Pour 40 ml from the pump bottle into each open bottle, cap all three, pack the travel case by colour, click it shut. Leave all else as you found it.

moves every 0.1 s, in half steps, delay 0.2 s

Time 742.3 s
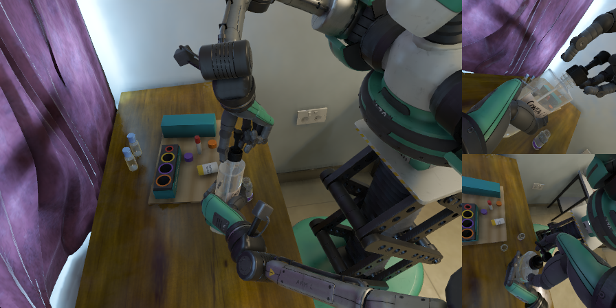C546 R499611362476594474558535573053t515513624i524580626m507580625r490540566l479539560e513558434 L493639365521530593595514474014t514478623i527442628m504457624r486451623l470441609e566588275

hold
hold
hold
hold
hold
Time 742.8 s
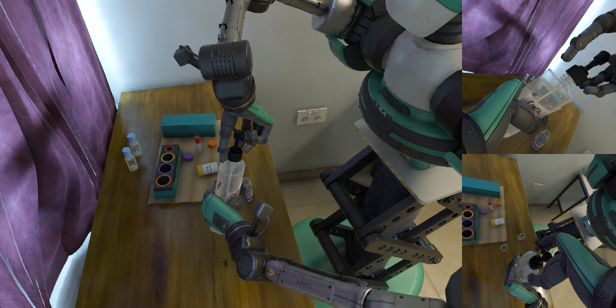C546 R499611362476594474558535573053t515513624i524580626m507580625r490540566l479539560e513558434 L493639365521530593595514474014t514478623i527442628m504457624r486451623l470441609e566588275

hold
hold
Lm500501500l502502500
hold
hold
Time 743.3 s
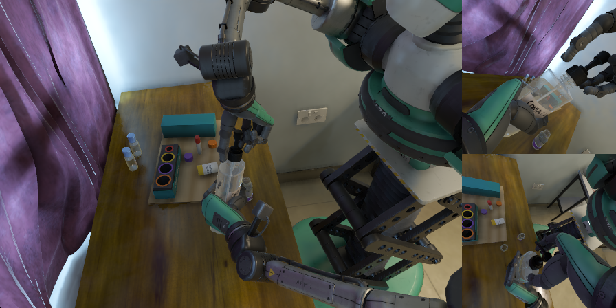C546 R499611362476594474558535573053t515513624i524580626m507580625r490540566l479539560e513558434 L493639365521530593595514474014t514478623i527442628m504457624r486451623l470441610e566588275

hold
hold
hold
hold
hold
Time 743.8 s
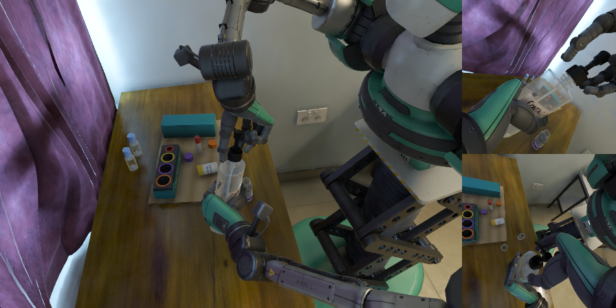C546 R499611362476594474558535573053t515513624i524580626m507580625r490540566l479539560e513558434 L493639365521530593595514474014t514478623i527442628m504456625r486451623l471441610e566588275

hold
hold
hold
hold
hold
